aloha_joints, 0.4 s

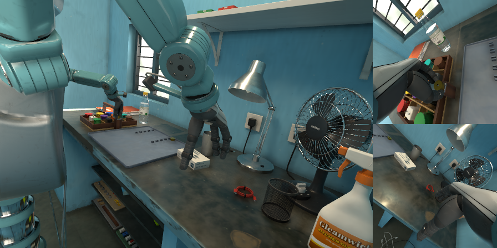R joints 24 147 -57 127 -1 15 118, 302 -500 206, 0 0 -100, 100 0 0, 96, tips 15 -12 123, 21 106 124, 4 106 125. L joints 79 54 -82 113 42 -97 102, 505 308 84, 0 0 -100, -71 -71 0, 26, tips 14 -27 123, 21 -64 124, 4 -71 125. Torso joints 330. Base. Camera -11 -728 376, 71 66 -25, 70 -70 13
[1.379, 0.944, -1.438, 1.978, 0.733, -1.685, 1.784, 0.27, 0.014, -0.027, 0.123, 0.021, -0.064, 0.124, 0.004, -0.071, 0.125, 0.410, 2.558, -0.989, 2.211, -0.013, 0.264, 2.059, 1.00, 0.015, -0.012, 0.123, 0.021, 0.106, 0.124, 0.004, 0.106, 0.125, 0.330, 0.000, 0.000, 0.000]

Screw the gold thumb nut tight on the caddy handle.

[1.378, 0.939, -1.437, 1.985, 0.733, -1.694, 1.792, 0.32, 0.017, -0.025, 0.124, 0.020, -0.071, 0.125, 0.004, -0.071, 0.125, 0.410, 2.558, -0.989, 2.211, -0.013, 0.264, 2.059, 1.00, 0.015, -0.012, 0.123, 0.021, 0.106, 0.124, 0.004, 0.106, 0.125, 0.330, 0.000, 0.000, 0.000]
